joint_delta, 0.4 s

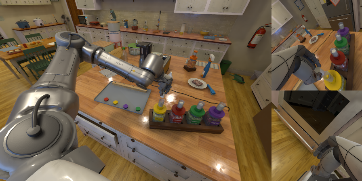R joints 0 16 -73 20 -129 43 2, -20 -318 472, 0 0 -100, -93 -37 0, 30, tips 15 28 134, 25 74 135, 6 74 135, -11 74 131. L joints 82 72 -87 133 50 -62 79, 594 183 1196, 0 0 -100, -97 23 0, 16, tips 16 -35 134, 25 -66 135, 6 -68 135, -11 -47 60. Torso joints 895. Base. Head 35 40. Camera 123 49 1603, 63 44 -64, 57 -82 0

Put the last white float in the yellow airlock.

R500500500500500500500499t500500500i500500500 L475488494500463499516485t494483494i498508498m500508497r500501500 B500500500
